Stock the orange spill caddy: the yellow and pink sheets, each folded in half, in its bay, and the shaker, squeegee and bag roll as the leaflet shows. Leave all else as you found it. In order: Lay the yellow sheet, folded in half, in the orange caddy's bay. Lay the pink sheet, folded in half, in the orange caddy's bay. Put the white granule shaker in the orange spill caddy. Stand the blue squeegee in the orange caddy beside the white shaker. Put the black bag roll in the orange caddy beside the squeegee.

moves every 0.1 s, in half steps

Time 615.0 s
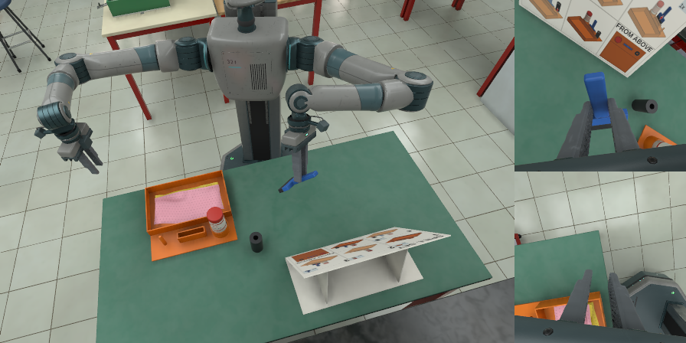C555 R341725417500600500509500600026e319674498 L520716392504591458441468426025e602662430

L375476470483520477500e348454429
L374476472483520477500e349458441
L375476470485520478500e351462453
L376474473485522478500e350462466
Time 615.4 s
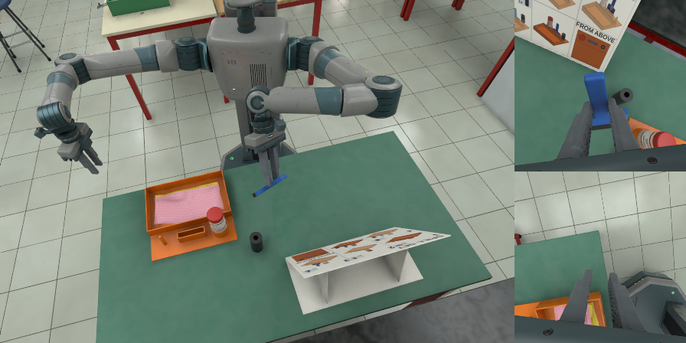C555 R341725417500600500509500600026e319674498 L498712386512585449428472436025e575654419

L377476472485522478500e349444484
L375476470483522477500e348444494
L375474470483520477500
L374474472485520478500
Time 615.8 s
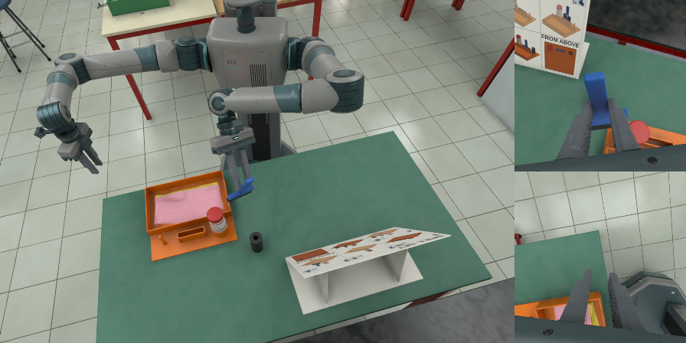C555 R341724417500600500509500600026e319674498 L475708381517578440417478448025e548645417

L374474472485520478500
L375472470485522478500
L375472470483522477500
L373474471483522477500
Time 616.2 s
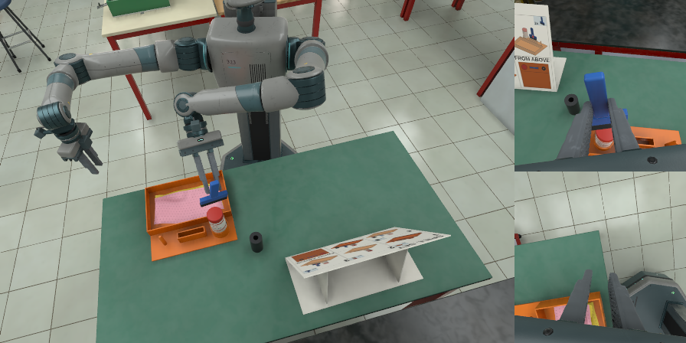C555 R341725417500600500509500600026e319674498 L452704375520570431409487460025e523642419

L373484471485522478500
L377500472483520480500
L398536475486518482500
L421574482488514486500e411574511
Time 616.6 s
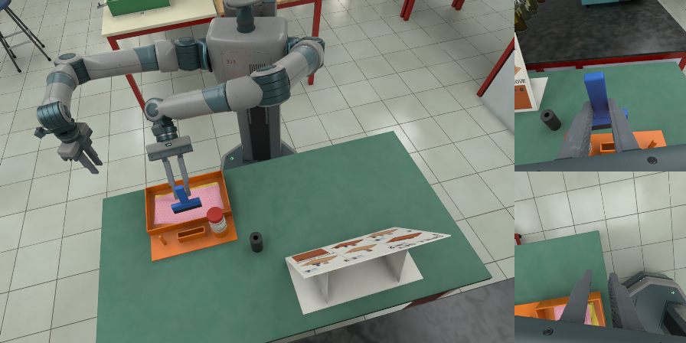C555 R341725417500600500509500600026e319674498 L432703370521561424404496471025e500645425

L454606488494510492500e442590496
L481622494e463592488
L499626499
L503622503
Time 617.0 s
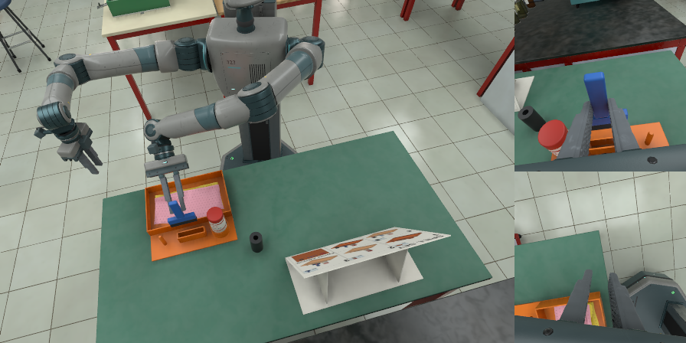C555 R341724417500600500509500600026e319674497 L424724368520557421403500476025e492660424

L502602504
L502578504
L503544503
hold
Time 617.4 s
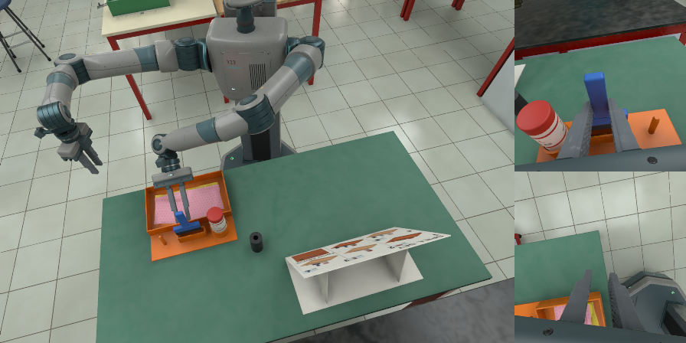C555 R341725417500600500509500600026e319674498 L424739368520558421403500476025e490669423

hold
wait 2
L501498501
hold
L503498503497500500500
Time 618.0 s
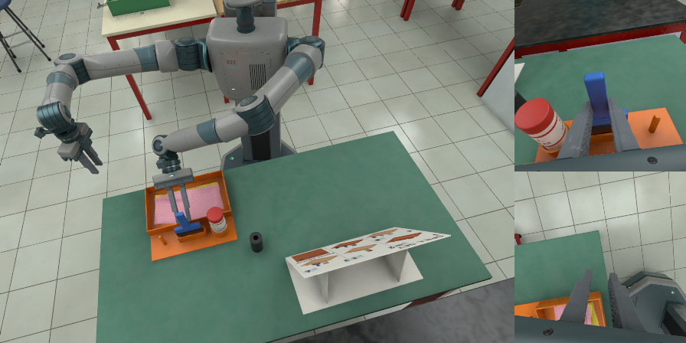C555 R341725417500600500509500600026e319674498 L424740368520558421403500476025e490670423

L506500505
L506506505
L504514504
L503524503
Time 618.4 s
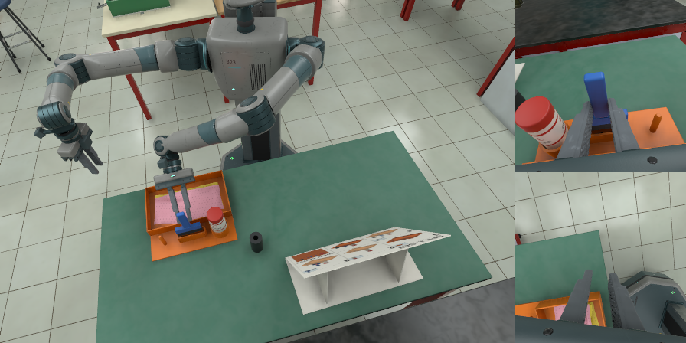C555 R341724417500600500509500600026e319674498 L424742369520557420403500476025e490670423

L503530503
L503536503
L503544503
L501544501
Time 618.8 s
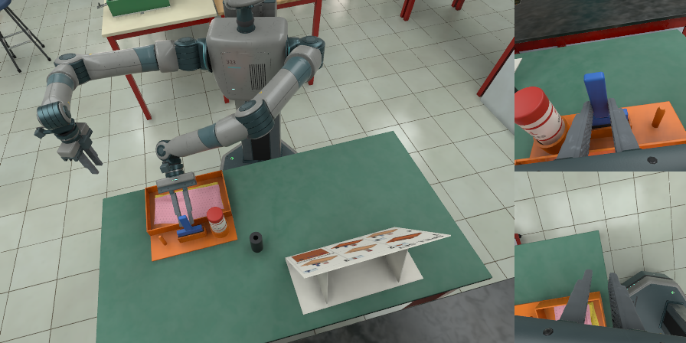C555 R341724417500600500509500600026e319674498 L424748369520557420403500476025e489675423

L500536503
L502522504
L503508503
hold
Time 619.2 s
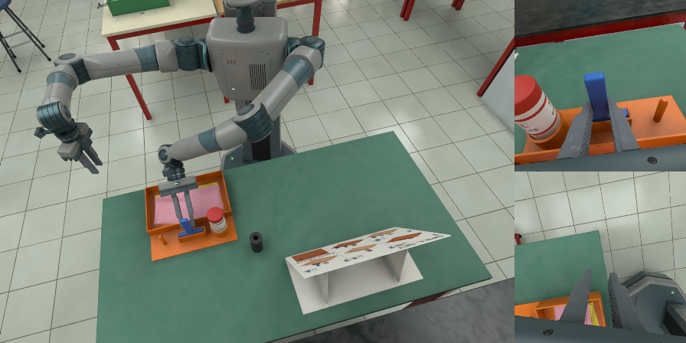C555 R341724417500600500509500600026e319674498 L424753369520557420403500476025e488678423

hold
hold
R517492496499496501540 L504502501500500500540
R534484490499490501540 L504502501500500500540
